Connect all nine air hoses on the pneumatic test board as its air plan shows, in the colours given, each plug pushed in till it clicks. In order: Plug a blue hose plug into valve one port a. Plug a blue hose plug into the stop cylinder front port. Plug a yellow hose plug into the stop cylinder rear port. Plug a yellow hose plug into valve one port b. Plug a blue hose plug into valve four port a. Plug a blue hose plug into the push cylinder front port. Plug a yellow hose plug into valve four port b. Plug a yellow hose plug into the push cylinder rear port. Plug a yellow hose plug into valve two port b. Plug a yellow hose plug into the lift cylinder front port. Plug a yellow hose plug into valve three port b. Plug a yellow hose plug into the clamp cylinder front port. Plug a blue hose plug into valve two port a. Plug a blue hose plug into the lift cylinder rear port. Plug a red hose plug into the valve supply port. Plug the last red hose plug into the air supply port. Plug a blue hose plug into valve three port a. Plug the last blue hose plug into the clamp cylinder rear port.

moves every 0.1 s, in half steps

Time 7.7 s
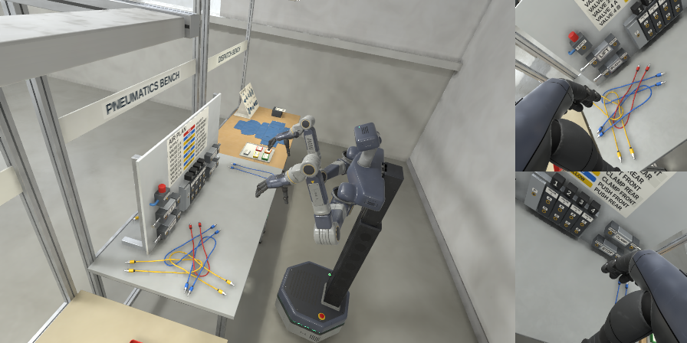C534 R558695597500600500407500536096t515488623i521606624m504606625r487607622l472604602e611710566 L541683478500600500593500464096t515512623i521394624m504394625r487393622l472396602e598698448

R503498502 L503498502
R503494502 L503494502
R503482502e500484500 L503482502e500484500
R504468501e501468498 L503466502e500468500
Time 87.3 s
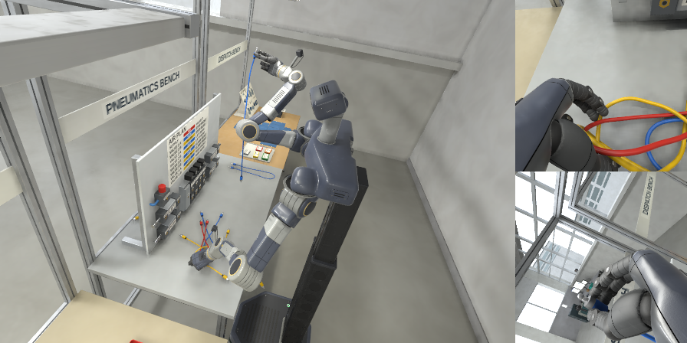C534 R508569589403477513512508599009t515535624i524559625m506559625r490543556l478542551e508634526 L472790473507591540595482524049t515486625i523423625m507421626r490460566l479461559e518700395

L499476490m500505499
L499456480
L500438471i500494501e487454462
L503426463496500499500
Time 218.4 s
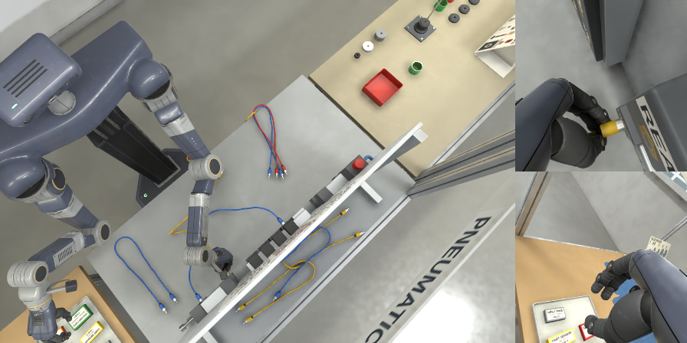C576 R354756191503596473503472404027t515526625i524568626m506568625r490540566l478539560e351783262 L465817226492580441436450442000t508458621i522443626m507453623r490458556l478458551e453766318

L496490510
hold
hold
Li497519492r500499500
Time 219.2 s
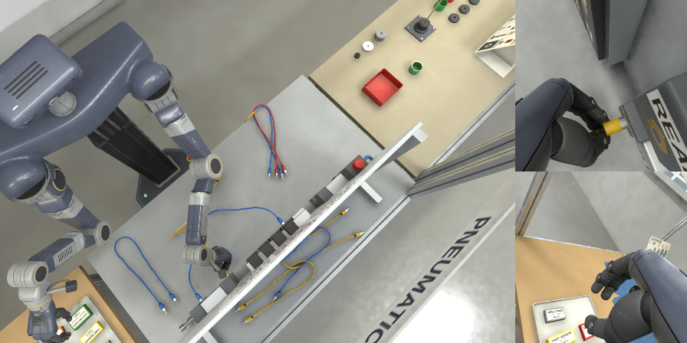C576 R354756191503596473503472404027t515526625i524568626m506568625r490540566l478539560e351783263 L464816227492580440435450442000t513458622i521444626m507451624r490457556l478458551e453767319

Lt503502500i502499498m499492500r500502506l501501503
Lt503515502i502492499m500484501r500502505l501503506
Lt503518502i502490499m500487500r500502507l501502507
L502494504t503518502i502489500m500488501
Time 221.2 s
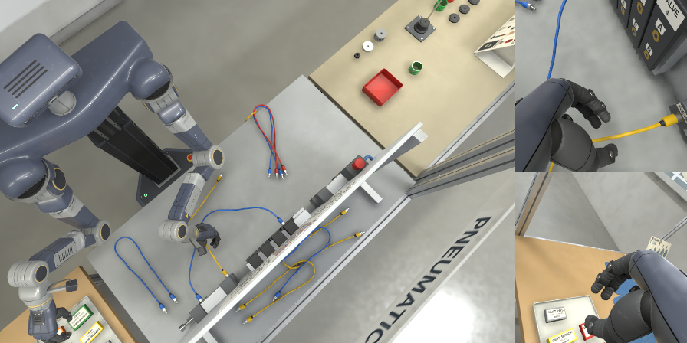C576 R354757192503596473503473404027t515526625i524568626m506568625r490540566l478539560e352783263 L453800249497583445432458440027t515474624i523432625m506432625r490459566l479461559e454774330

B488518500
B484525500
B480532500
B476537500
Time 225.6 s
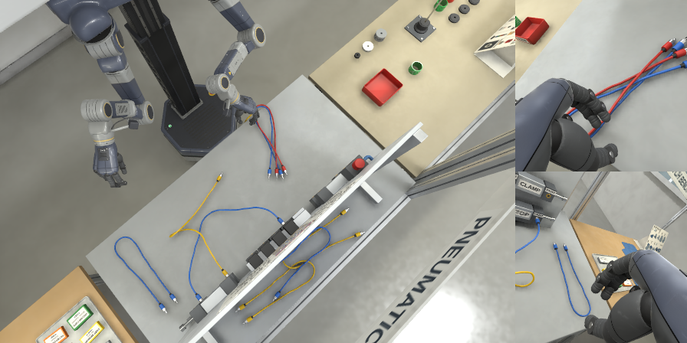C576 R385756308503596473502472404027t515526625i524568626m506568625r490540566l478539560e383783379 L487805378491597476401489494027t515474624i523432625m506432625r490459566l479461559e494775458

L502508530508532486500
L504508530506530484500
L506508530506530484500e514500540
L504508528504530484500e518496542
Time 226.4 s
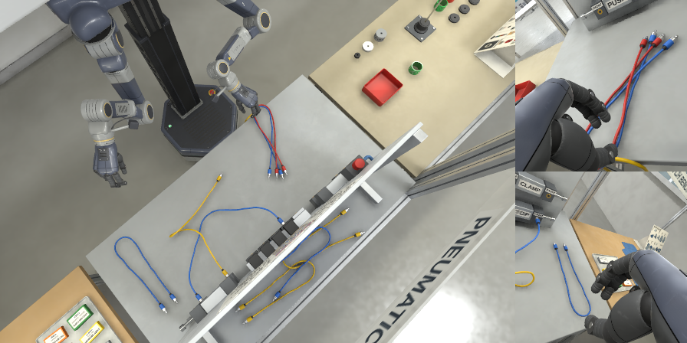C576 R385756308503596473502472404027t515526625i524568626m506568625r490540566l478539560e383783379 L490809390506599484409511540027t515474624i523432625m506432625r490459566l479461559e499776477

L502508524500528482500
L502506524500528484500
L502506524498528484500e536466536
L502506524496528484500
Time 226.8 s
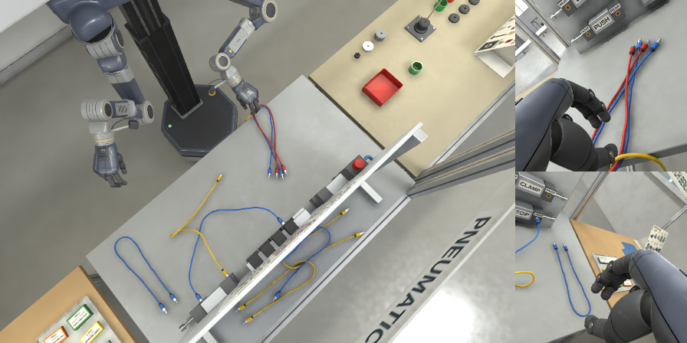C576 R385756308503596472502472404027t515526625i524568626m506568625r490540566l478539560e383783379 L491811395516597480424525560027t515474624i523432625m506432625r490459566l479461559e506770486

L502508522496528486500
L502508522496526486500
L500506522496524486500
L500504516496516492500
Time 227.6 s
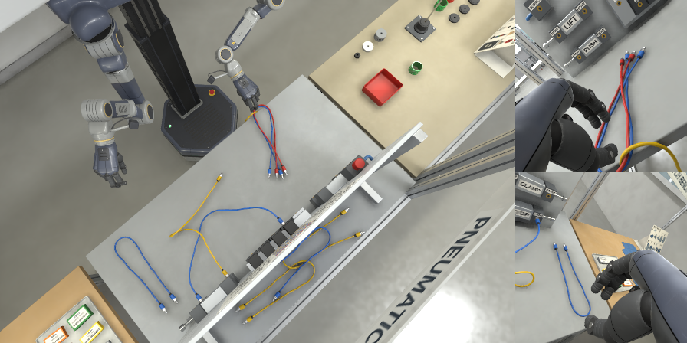C576 R385756308503596472502472404027t515526625i524568626m506568625r490540566l478539560e383783379 L491812399522594473440534573027t515474624i523432625m506432625r490459566l479461559e513761494

hold
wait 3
L482524488506494494500t500503500i500496500m500497500
L468550478510488488500
L474562478510490488500t500503500
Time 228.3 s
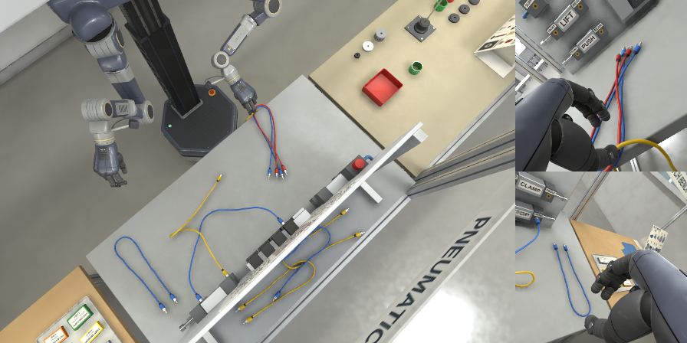C576 R385756308502596472502472404027t515526625i524568626m506568625r490540566l478539560e383783379 L488818397526594478439534571031t515476624i523429625m506430625r490459566l479461559e508768488

L492562484506494492500e472530466
L504552490
L510538494
L506520498
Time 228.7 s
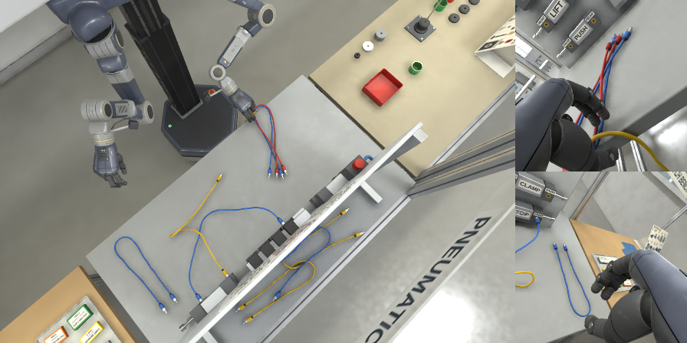C576 R385756308503596473502472404027t515526625i524568626m506568625r490540566l478539560e383783379 L488828394531593481438534571034t515477624i523428625m506429625r490459566l479461559e504772483

hold
L498498502500500500500
hold
Lt500495500i500503500m500504500
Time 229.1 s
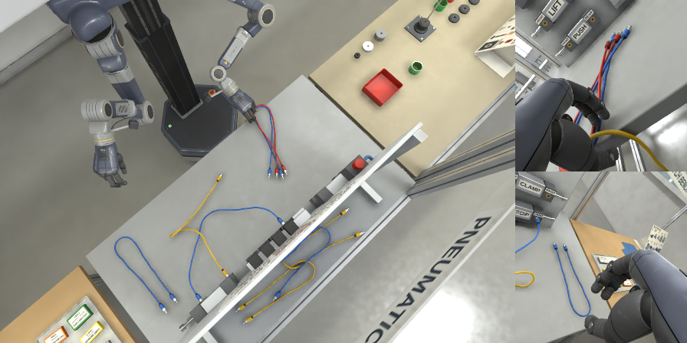C576 R385756308503596472502472404027t515526625i524568626m506568625r490540566l478539560e383783379 L489830394530593481438534570034t515477624i523428625m506429625r490459566l479461559e504772483

L500500502t500494500i500504500m500505500
hold
Lt500495500i500504500m500505500
Lt500496500i500504500m500505500
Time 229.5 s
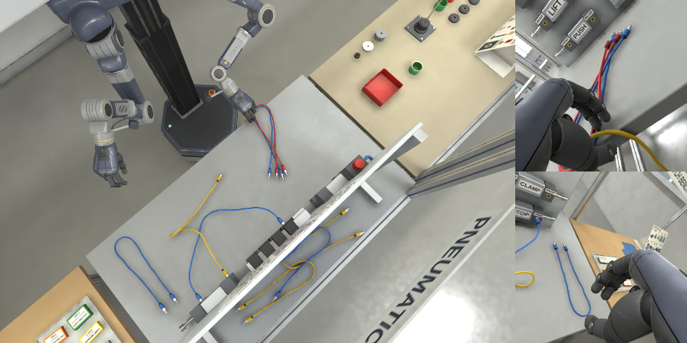C576 R385756308503596472502472404027t515526625i524568626m506568625r490540566l478539560e383783379 L489830394530593481438534570023t515471624i523433625m506434625r490459566l479461559e504772483

Lt500496500m500505500
Lt500496500i500504500m500505500
Lt500496500i500504500m500505500
Lt500496500i500504500m500505500
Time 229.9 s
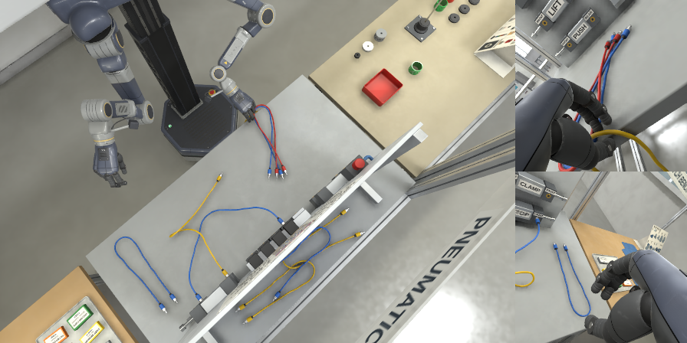C576 R385756308503596472502472404027t515526625i524568626m506568625r490540566l478539560e383783379 L489830394530593481438534570012t515467624i523437625m506441625r490459566l479461559e504772483

Lt500496500i500504500m500505500
Lt500496500i500504500m500505500
Lt500495500i500504500m500505500
Lt500495500i500504500m500506500
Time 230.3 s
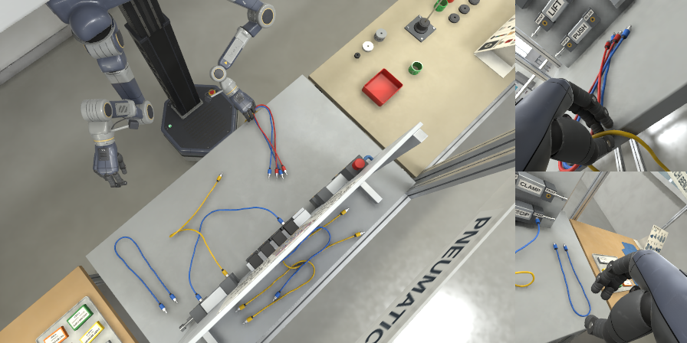C576 R385756308503596472502472404027t515526625i524568626m506568625r490540566l478539560e383783379 L489830394530593481438534570004t515463625i523442625m506445626r490459566l479461559e504772483

Lt500494499i500504500m500506499
Lt500492499i500504500m500508499
Lt500497499i500505500m500503498
Li500505500
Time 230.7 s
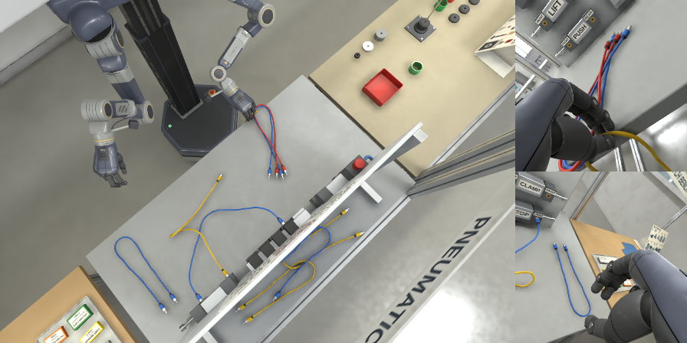C576 R385756308503596472502472404027t515526625i524568626m506568625r490540566l478539560e383783379 L489830394530593481438534571002t515463626i524446626m507447628r490459566l479461559e504772483

Li500506499
Lt500494499m499504499
Lt501484495i498506497m499508496r500500499l500500499
Lt502474491i497510496m498512494r500500497l501500497
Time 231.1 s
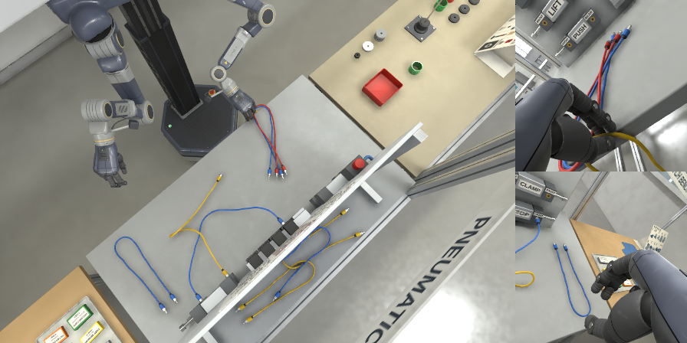C576 R385756308503596472502472404027t515526625i524568626m506568625r490540566l478539560e383783379 L489830394530593481438534570001t515464626i525448626m507448627r490459566l479461559e504772483

Lt503468486i496514494m498515491
Lr500500497
L500488502i495514494r500500497l501500497
L502468506498500502500
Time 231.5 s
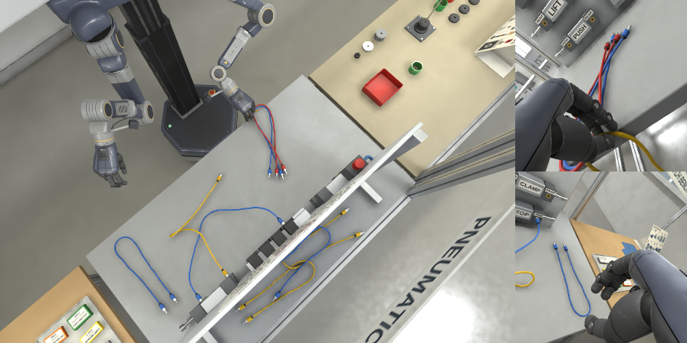C576 R385756308503596472502472404027t515526625i524568626m506568625r490540566l478539560e383783379 L489829394530593481438534571000t515463625i527448626m506450625r491460562l479461556e504772483

L504446508496502504500r499500497
L506428510496502506500r499500497l500500498
L506420510496502506500
L504420508496502506500r500499497l500499498e524474512
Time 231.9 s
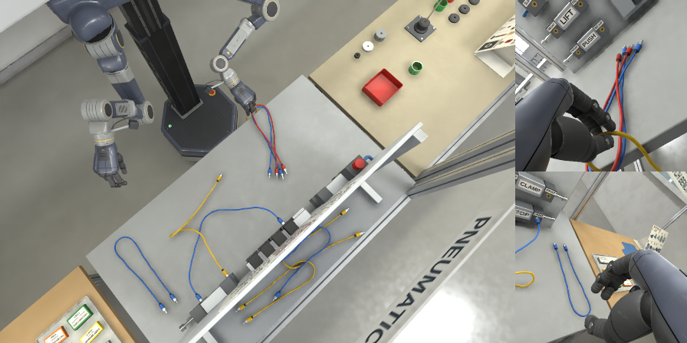C576 R385756308503596472502472404027t515526625i524568626m506568625r490540566l478539560e383783379 L490817395527594479438534570000t514462625i525447626m505451625r490460559l479461553e508767487

L504420506498502506500e522474508
L502420504498502508500l500499499e516480506
L502420502498502508500r500499499l500499499e512484504
L502420504498502508500e512484500
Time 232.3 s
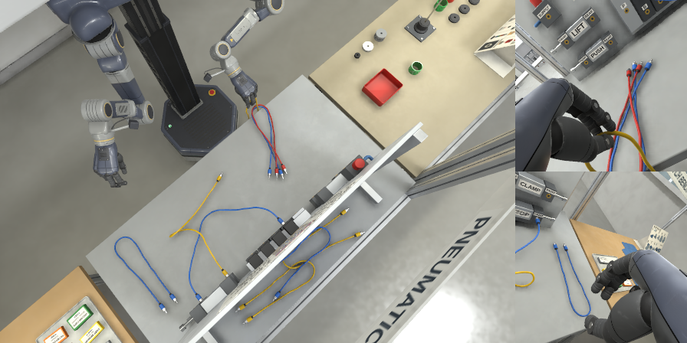C576 R385756308503596472502472404027t515526625i524568626m506568625r490540566l478539560e383783379 L490800396521595476437532571000t514462625i525447626m505451625r490459557l479460552e512763489

L500418504498502508500r500499499l500499499e512486496
L502420504498500508500r500499499l500499500e510488490
L502420504496500506500m499511494e512486486
L500420504496502506500r499499499e514484482
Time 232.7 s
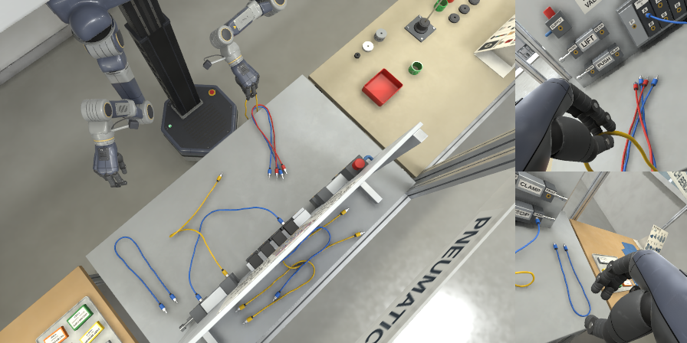C576 R385756308503596472502472404027t515526625i524568626m506568625r490540566l478539560e383783379 L491782396515596475436529571000t514462625i525447626m506452625r490458556l478459551e515760487

L502418504498502508500e514482476
L502418504498500508500t504469487e516478470
L502420504498500508500e518472466
L502420502498500508500e522470464
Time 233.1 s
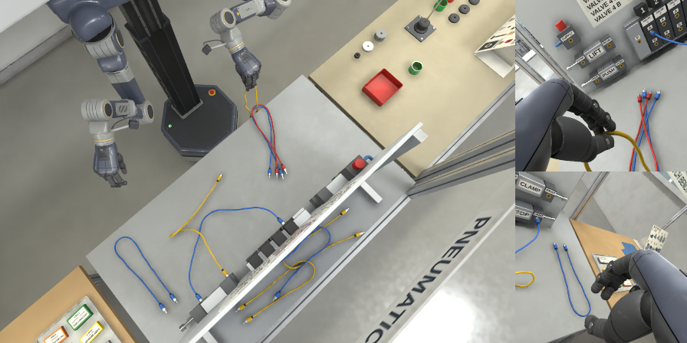C576 R385756308502596472502472404027t515526625i524568626m506568625r490540566l478539560e383783379 L491765397509596473435527571000t514462625i525447626m508452624r489457556l478458551e518755481

L502420502498502508500i495515494m497511494e520464462
L500420504496502508500e518460466
L502418504496500508500e522446470
L502418504498500508500i497516493e530424482
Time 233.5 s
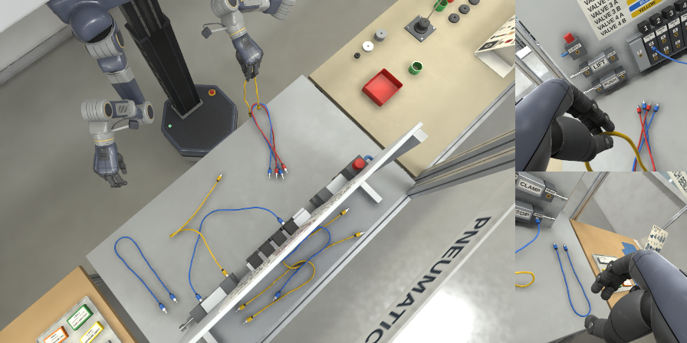C576 R385756308502596472502472404027t515526625i524568626m506568625r490540566l478539560e383783379 L491745397502595470434524571000t513462625i523447626m505452624r489457556l478458551e523745474

L500420504498502508500e530408496
L500422504498502508500e526406510
L500438504498500506500m499512493e518426514
L500468504e508466508
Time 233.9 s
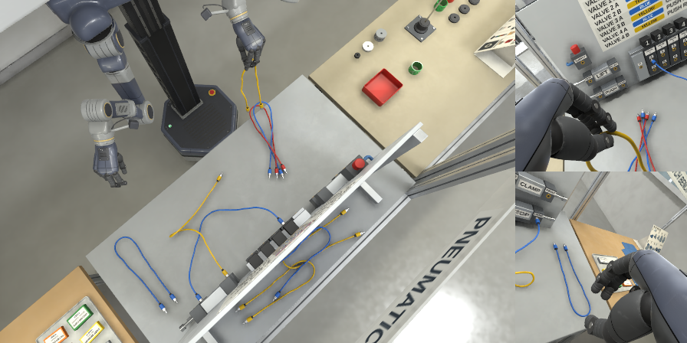C576 R385756308503596472502472404027t515526625i524568626m506568625r490540566l478539560e383783379 L491730397497595469433521571000t514461625i526448626m505452625r489457556l478458551e528726474

Li494514494m499512493e502496502
hold
hold
hold
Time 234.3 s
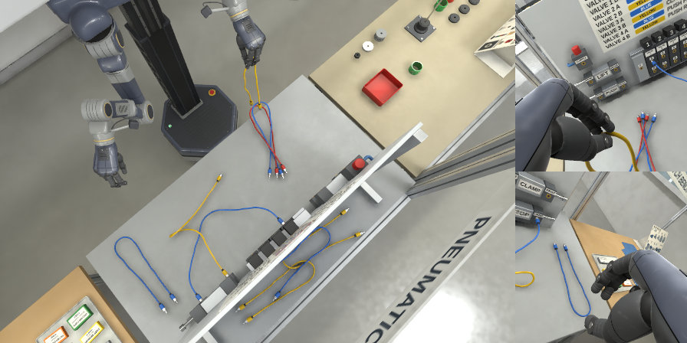C576 R385756308503596472502472404027t515526625i524568626m506568625r490540566l478539560e383783379 L492728397496595469433521571000t513461625i523447626m506452624r489457556l478458551e528725474

Li497516493
hold
hold
hold
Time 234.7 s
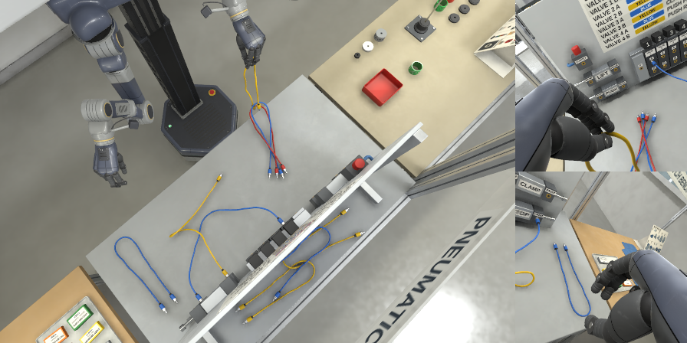C576 R385756308503596472502472404027t515526625i524568626m506568625r490540566l478539560e383783379 L491728398496595469433521571000t512461625i523447626m506452624r489457556l478458551e528725474

hold
hold
hold
hold
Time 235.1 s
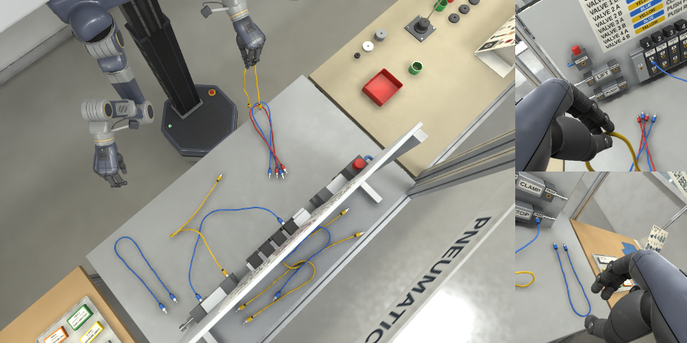C576 R385756308503596472502472404027t515526625i524568626m506568625r490540566l478539560e383783379 L491728397496595469433521571000t512461625i523447626m506452624r489457556l478458551e528725474

hold
hold
hold
hold
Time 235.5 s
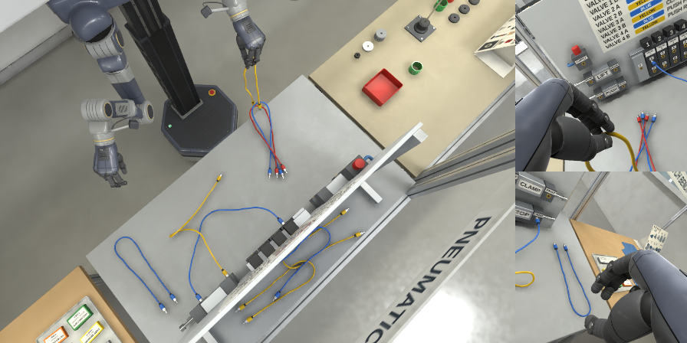C576 R385756308503596472502472404027t515526625i524568626m506568625r490540566l478539560e383783379 L491728398496595469433521571000t512461625i523447626m506452624r489457556l478458551e528725474

hold
hold
hold
hold
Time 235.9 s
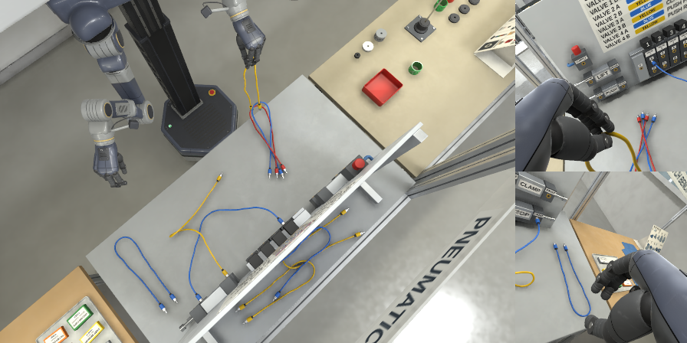C576 R385756308503596472502472404027t515526625i524568626m506568625r490540566l478539560e383783379 L491728398496595469433521571000t512461625i523447626m506452624r489457556l478458551e528725474

hold
hold
hold
hold
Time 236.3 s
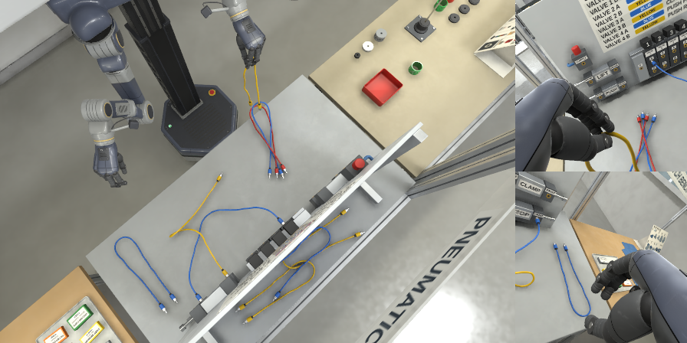C576 R385756308503596472502472404027t515526625i524568626m506568625r490540566l478539560e383783379 L491728398496595469433521571000t512461625i523447626m506452624r489457556l478458551e528725474

hold
hold
hold
hold
